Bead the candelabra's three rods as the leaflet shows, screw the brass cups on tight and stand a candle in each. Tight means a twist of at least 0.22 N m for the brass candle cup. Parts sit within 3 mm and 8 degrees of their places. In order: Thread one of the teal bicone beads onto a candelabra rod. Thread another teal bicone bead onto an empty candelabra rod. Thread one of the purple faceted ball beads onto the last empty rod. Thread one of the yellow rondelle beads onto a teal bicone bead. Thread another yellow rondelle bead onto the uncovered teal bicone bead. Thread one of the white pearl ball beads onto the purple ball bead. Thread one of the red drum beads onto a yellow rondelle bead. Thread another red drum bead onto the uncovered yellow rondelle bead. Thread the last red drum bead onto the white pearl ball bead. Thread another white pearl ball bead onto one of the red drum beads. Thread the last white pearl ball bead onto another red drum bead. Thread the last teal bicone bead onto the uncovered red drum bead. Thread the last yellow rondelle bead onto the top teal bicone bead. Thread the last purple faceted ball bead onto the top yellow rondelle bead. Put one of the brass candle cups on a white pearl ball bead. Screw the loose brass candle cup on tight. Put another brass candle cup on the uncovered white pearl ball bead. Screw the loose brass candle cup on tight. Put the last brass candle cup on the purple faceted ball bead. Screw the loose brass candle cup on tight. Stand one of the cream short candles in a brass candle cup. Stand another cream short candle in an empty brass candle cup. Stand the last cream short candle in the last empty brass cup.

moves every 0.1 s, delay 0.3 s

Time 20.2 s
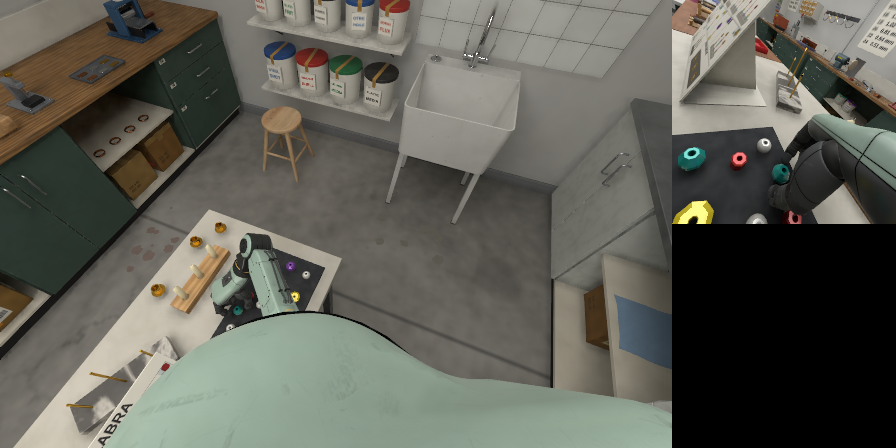C557 R423736324506599485407500463021t520529649i520585650m508553590r486549579e482663272

Rt500505500i501493500
Rt500505500i501494500
Rt500502499i500496499
Rt500505498i500493498m500500496r500500497
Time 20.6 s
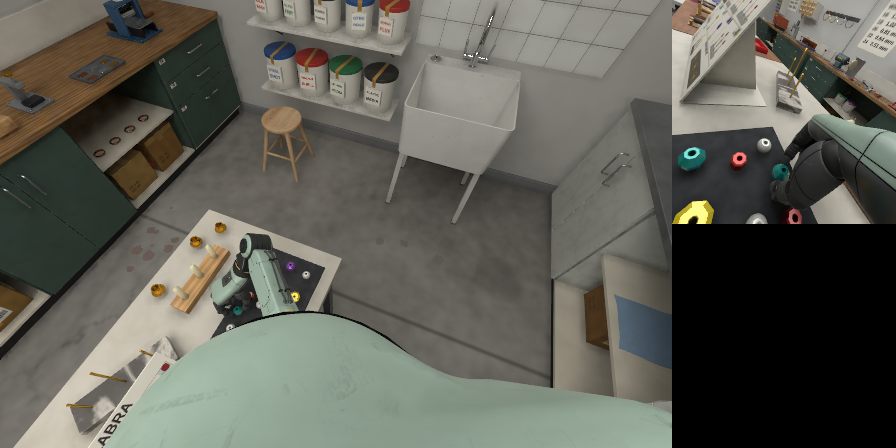C557 R423736324506599485407500463013t520534649i521580651m508553590r486549579e482663272

hold
Rt501508498i501493498m500500496r500500496
Rm500500496r500500497
Rt501507499m500500496r500500497
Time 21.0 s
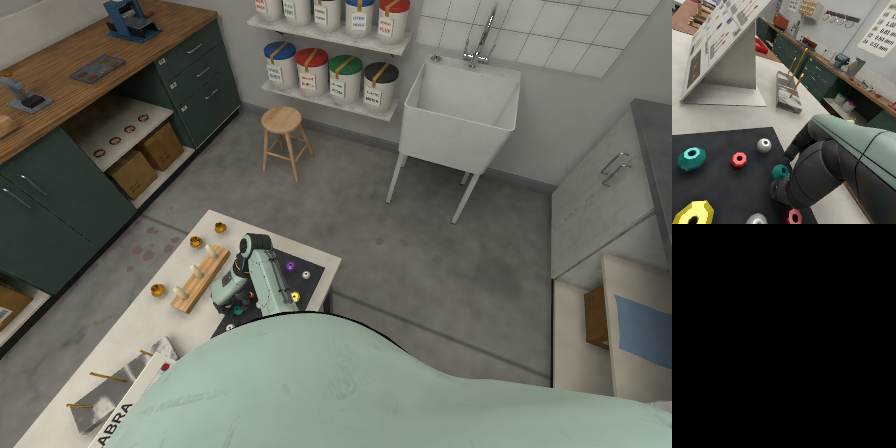C557 R423736324506599485407500463012t519534649i520577650m508553587r486549577e482663272

R500499500m500500496r500501497
R500493500
R499486500
R494483500
